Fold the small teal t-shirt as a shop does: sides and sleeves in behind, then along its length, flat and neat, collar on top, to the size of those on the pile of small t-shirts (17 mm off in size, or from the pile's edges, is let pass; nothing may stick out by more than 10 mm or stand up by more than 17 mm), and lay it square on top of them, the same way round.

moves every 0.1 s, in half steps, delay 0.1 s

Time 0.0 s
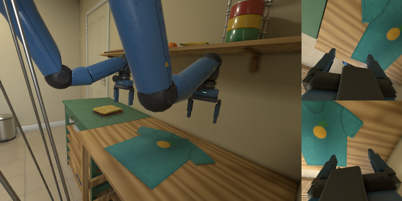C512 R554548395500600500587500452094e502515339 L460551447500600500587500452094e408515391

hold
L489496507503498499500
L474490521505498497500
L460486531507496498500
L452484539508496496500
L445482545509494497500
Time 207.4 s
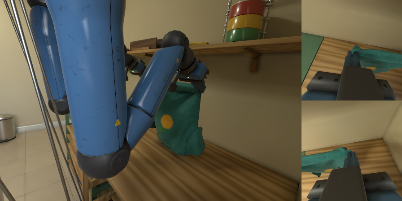C512 R550513392563553557567500426002e480541316 L497513449563553556567500425003e412541393

R526452530513500485500 L524452529513500485500
R526454530513500485500 L524454529513500485500
R525454527513500485500 L524454529513500487500
R523456526513500487500 L522456528513500487500
R524458525511502487500 L521458526511500487500
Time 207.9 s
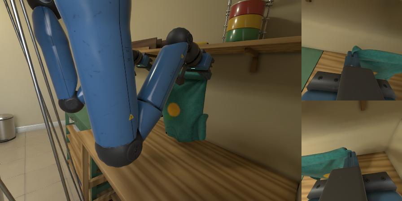C512 R557500400569536563567500426002e486540323 L504500457569537562567500425003e419540397

R522458524511502487500 L520460523511500487500
R520460521510500489500 L520460523513500487500
R519462519510500489500 L520462521510500489500
R517466518510500489500 L519462519510500489500
R516468516509500490500 L516468516509498490500
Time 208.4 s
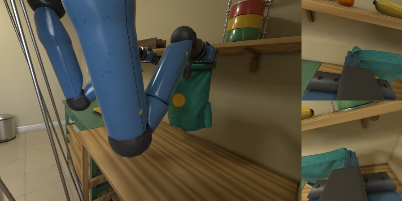C512 R563490407572522565567500426002e490538328 L510490464573522565566500425003e424538401

R510480508506500494500 L508480509
R504492501 L501492503
L498500499501500498500
L498500499
R498500499 L498500499500500500500
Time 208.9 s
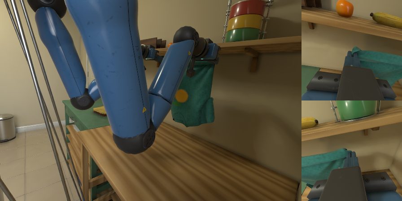C512 R565486409573517566567500426002e491538329 L512486466573518566567500426003e425538402

hold
hold
hold
hold
hold
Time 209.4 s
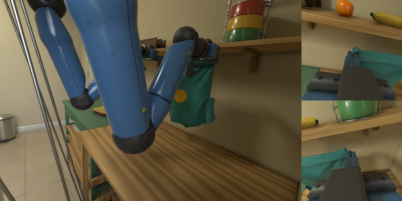C512 R565486409573517566567500426002e491538329 L512486466573518566567500426003e425538402

hold
hold
hold
hold
hold
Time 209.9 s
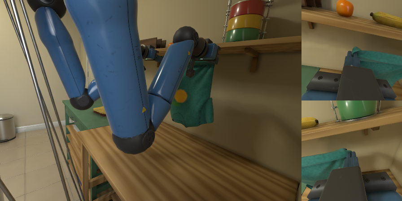C512 R565486409573517566567500426002e491538329 L512486466573518566567500425003e425538402

hold
hold
hold
hold
hold
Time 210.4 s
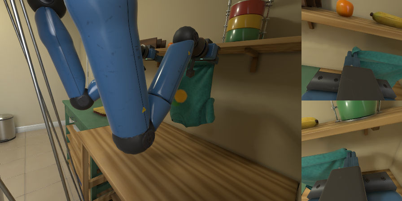C512 R565486409573517566567500426002e491538329 L512486466573518566567500425003e425538402

hold
hold
hold
hold
hold
hold
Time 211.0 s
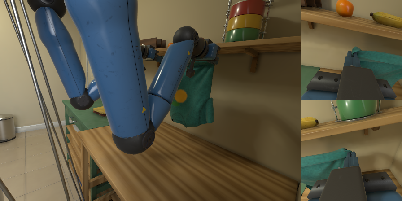C512 R565486409573517566567500426002e491538329 L512486466573518566567500425003e425538402

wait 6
R522506518 L521506519
R543514537499500502500 L542514539
R551518544 L548518545499500502500
R548520541 L545520542
R543520535497502501500 L540520538497500501500
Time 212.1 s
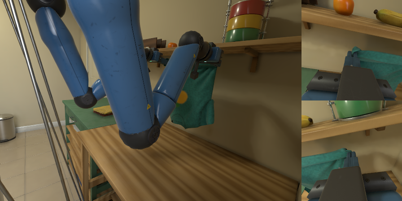C512 R573490416573518566567500426002e495535334 L520489473573518565567500425003e430536406

R536518531 L536518533497500501500
R531518527499500502500 L531518529499500502500
R530520525499500504500 L527520526499500502500
R528522524497500503500 L526522523497498503500
R526522523 L526522523497498503500
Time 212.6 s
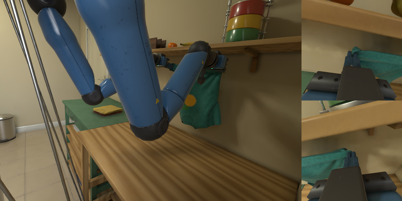C512 R583495425573521566567500426002e500532339 L529495482573521565566500425003e435533410

R524524518497500503500 L525522521499500504500
R520524515 L519524519497500503500
R515524511497502503500 L513524513497500503500
R508524507496502505500 L506524508497500503500
R498524499496500505500 L498526499496500505500
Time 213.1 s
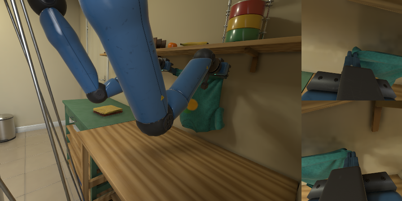C512 R588502430572525565567500426002e502531341 L535502487572525564567500425003e437532412

R489526490496500505500 L489528490496500507500
R480528479494500506500 L477528480494500506500
R471530472493500508500 L469528473493500508500
R466530470493500508500 L466532470492500510500
R463534467491500510500 L464534467491500510500
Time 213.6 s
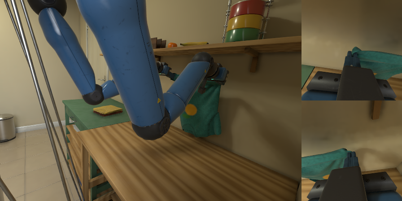C512 R583510425570533563567500426002e498534336 L530510482570534563566500425003e432535408

R461538464490500511500 L461538466491498510500
R459542464490502511500 L457542463490498511500
R455546458487502513500 L452546459489500515500
R448548453487500515500 L447548455487500515500
R444550452486500517500 L446550453486500517500
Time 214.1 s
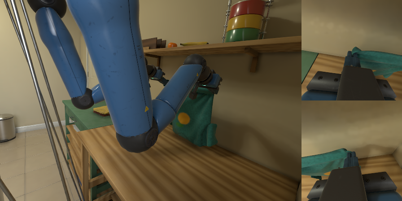C512 R572522415566547559567500426002e490538327 L518522472566548559567500425003e422539401

R445552450486500517500 L445552450486500517500
R449552452484500516500 L446552453484500516500
R450550454484500518500 L449550456484500518500
R453548457484500518500 L453548457486500518500
R454548460484500516500 L454546460486500517500
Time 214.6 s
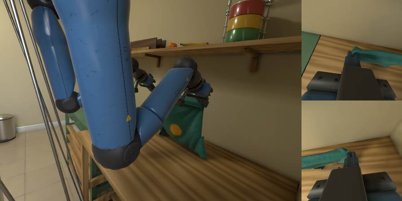C512 R557536401557565551567500426002e481541317 L504536459557565550566500425003e411541394

R456546460486500517500 L456544462484498516500
R458544461486500518500 L456544462484498518500
R458542461484502518500 L457544463486500518500
R459542464484502518500 L459542464486500518500
R461542464484500518500 L461542464484500518500
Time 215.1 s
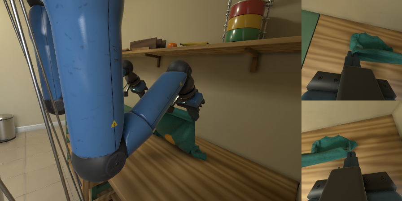C512 R545549391545579540567500425002e476542311 L492549448545580540567500426003e404542390

R464538467486500517500 L464538467484500516500
R479522481491500510500 L477524480491500510500
R494506494
hold
hold
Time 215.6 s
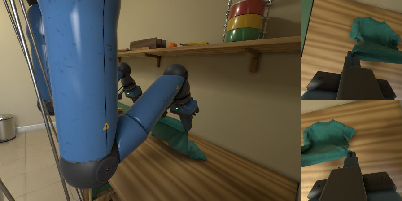C512 R539555385537587533567500426002e475542309 L486555442538587533567499426003e402542388

hold
hold
hold
hold
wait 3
R484516484496500505500 L483514486496500507500
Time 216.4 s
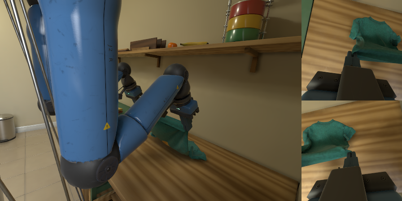C512 R539555385537587533567500426002e475542309 L486555442538587533567499426003e402542388

R468532470491500510500 L465530472492500512500
R461536464490500511500 L459538465490500511500
R461536464489500513500 L461538464490500511500
R461538466489500513500 L461536466489500513500
R463538467490500511500 L463538467489500513500
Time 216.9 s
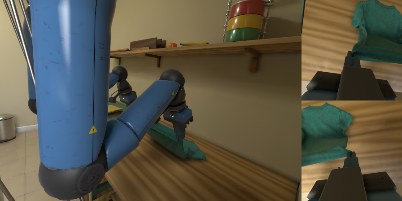C512 R529565376527593525567500426002e470541302 L476565433528593525567500426003e395541385

R463538467488502511500 L463538467490500511500
R463538467488500511500 L463538467490500511500
R461538464490500511500 L461538466489500513500
R461538464489500513500 L459540465489500513500
R461540464489500513500 L461540466487500513500
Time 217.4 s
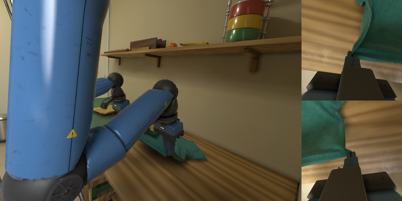C512 R518576367517597515567500426002e465540295 L465576424517597515567500426003e387540381

R461540464487500513500 L461540464487500513500
R461540464487500513500 L461540466489500513500
R463540467490500511500 L463538467490500511500
R464538467492500510500 L463538467492500510500
R466534468493500508500 L464534469493500508500
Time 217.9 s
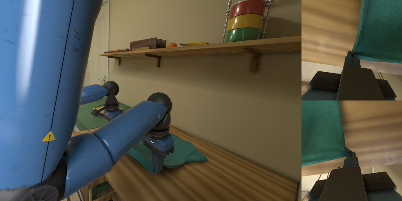C512 R508587357506600505567500426002e461538288 L455587414506600505567500426003e379538378

R468532470494500506500 L467532472494500506500
R469530473494500504500 L471530474496500505500
R473528474497502503500 L470528475496500505500
R475526475497502503500 L472526476
R474524477497500503500 L474526477497500503500
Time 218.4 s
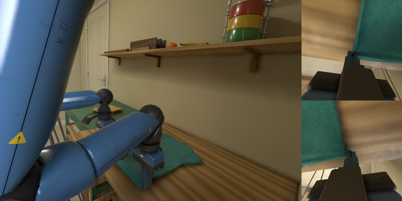C512 R500595350501600501567500425002e458536281 L446595407501600501567500426003e372536376

R477522480 L477522480
R487514487 L487512489
R497504497
hold
hold
